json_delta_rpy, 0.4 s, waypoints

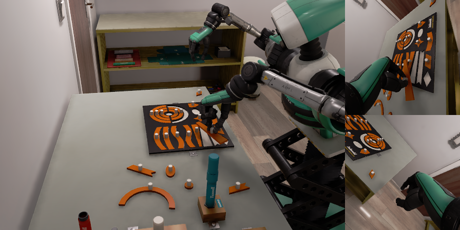R 418 -378 115, 0 0 -100, 96 26 0, 15, tips 15 25 124, 15 68 125, 6 44 74, -9 40 65, -21 39 59. L 488 136 69, 16 14 -98, -65 76 0, 1, tips 15 -35 125, 16 -56 126, 6 -44 65, -10 -41 58, -21 -41 52. Base. Camera 724 905 550, -13 -87 -48, -99 14 0

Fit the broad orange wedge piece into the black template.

{"right": {"position": {"x": 0.2, "y": -0.1, "z": -0.1}, "thumb": {"thumb_x": -0.1, "thumb_y": 0.1, "thumb_z": 0.0}, "index": {"index_x": -0.1, "index_y": -0.2, "index_z": -0.1}, "middle": {"middle_x": 0.0, "middle_y": 0.1, "middle_z": 0.2}, "ring": {"ring_x": -0.1, "ring_y": -0.6, "ring_z": -0.1}, "little": {"little_x": 0.2, "little_y": 0.0, "little_z": 0.0}}, "left": {"position": {"x": 4.1, "y": -31.6, "z": -4.3}, "rotation": {"roll": -0.4, "pitch": 0.0, "yaw": -19.0}, "grip": 0.00, "thumb": {"thumb_x": 3.0, "thumb_y": -10.0, "thumb_z": -3.0}, "index": {"index_x": 1.5, "index_y": 10.0, "index_z": -3.2}, "middle": {"middle_x": 0.0, "middle_y": 0.1, "middle_z": -0.2}, "ring": {"ring_x": 0.0, "ring_y": -1.0, "ring_z": 0.0}, "little": {"little_x": 0.4, "little_y": 0.0, "little_z": 0.0}}, "base": {"forward": -0.1, "left": 0.1, "turn_left": 0.0}}
